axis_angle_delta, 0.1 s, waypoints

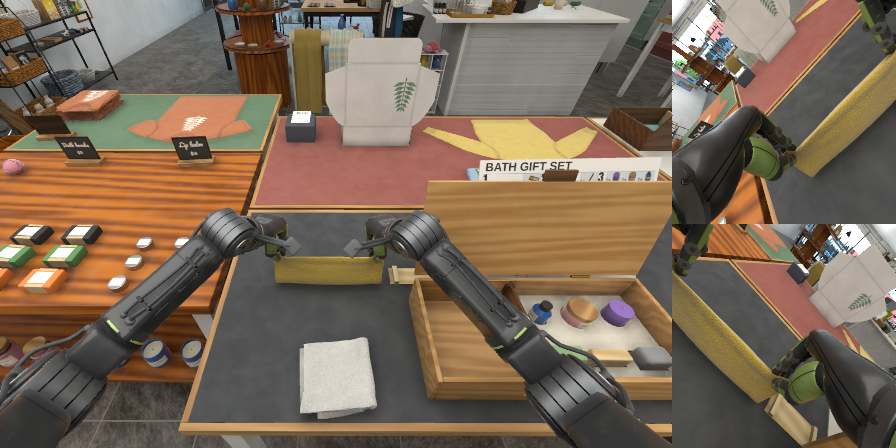R 583 -89 103, 14 0 -99, 96 25 14, 0, tips 16 30 124, 23 46 124, 6 45 124, -10 43 56, -22 41 51. L 585 131 104, 13 -1 -99, -96 26 -13, 0, tips 16 -31 124, 24 -46 124, 6 -43 124, -10 -43 56, -22 -42 51. Base. Head 0 43. Camera 107 0 638, 73 0 -68, 0 -100 0

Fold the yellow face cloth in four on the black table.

right position: -2.2 0.0 -2.4; rotation: -0.08 -1.00 0.04 0.6; gripper: 0.0; thumb: 0.4 3.4 -1.5; index: -0.6 -1.5 -0.8; middle: -0.2 -1.5 -1.0; ring: 0.0 0.0 0.0; little: 0.1 -0.1 0.2
left position: -2.1 0.1 -2.4; rotation: 0.01 -1.00 -0.06 0.6; gripper: 0.0; thumb: 0.3 -3.5 -1.6; index: -0.7 1.6 -0.8; middle: -0.2 1.4 -0.9; ring: 0.0 0.0 0.0; little: 0.1 0.1 0.1
base: -0.1 0.0 0.0
